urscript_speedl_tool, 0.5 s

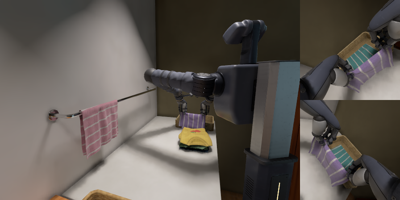R 422 344 1192, -5 100 2, 2 -2 100, 0, tips 17 46 122, 21 58 126, 4 55 124, -13 52 121, -27 54 110. L 282 344 1247, 5 100 -2, -49 1 -87, 0, tips 17 -44 122, 21 -59 126, 3 -58 125, -13 -53 122, -28 -54 110. Base. Camera 492, 0 18 98, 100 3 0

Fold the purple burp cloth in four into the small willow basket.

speedl(in_tool([-0.030, 0.077, 0.025, 0.00, 0.00, 0.00]), a=5) # right
rq_move(255) # right
set_thumb([0.000, 0.000, 0.000]) # right
set_index([0.000, 0.000, 0.000]) # right
set_middle([0.000, 0.000, 0.000]) # right
set_ring([0.000, 0.000, 0.000]) # right
set_little([0.000, 0.000, 0.000]) # right
speedl(in_tool([-0.013, -0.082, 0.026, 0.00, 0.00, 0.00]), a=5) # left
rq_move(255) # left
set_thumb([0.000, 0.000, 0.000]) # left
set_index([0.000, 0.000, 0.000]) # left
set_middle([0.000, 0.000, 0.000]) # left
set_ring([0.000, 0.000, 0.000]) # left
set_little([0.000, 0.000, 0.000]) # left
set_base([0.000, 0.000, 0.000])
